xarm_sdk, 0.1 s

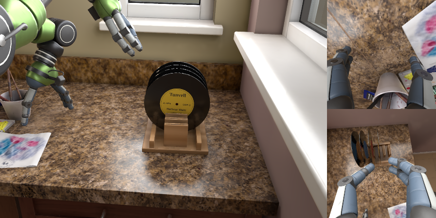R 709 -32 255, 26 -52 -82, -84 -53 7, 31, tips 0 -24 145, 12 24 146, -12 24 146. L 600 221 34, 0 0 -100, -100 0 0, 126, tips 0 75 145, 12 -74 147, -12 -74 147. Camera 129 -562 454, 72 54 -43, 61 -79 2
right.set_servo_cartesian([708.7, -32.5, 254.8, 175.2, -35.1, -54.9])
right.set_gripper_position(210)
right.move_thumb(0.0, -24.5, 145.2)
right.move_index(11.5, 23.6, 146.2)
right.move_middle(-11.5, 23.8, 146.4)
left.set_servo_cartesian([600.1, 221.5, 34.0, 179.9, 0.0, -90.0])
left.set_gripper_position(850)
left.move_thumb(0.0, 75.2, 145.4)
left.move_index(11.5, -74.1, 146.5)
left.move_middle(-11.5, -74.1, 146.5)

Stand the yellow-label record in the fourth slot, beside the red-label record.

finish()
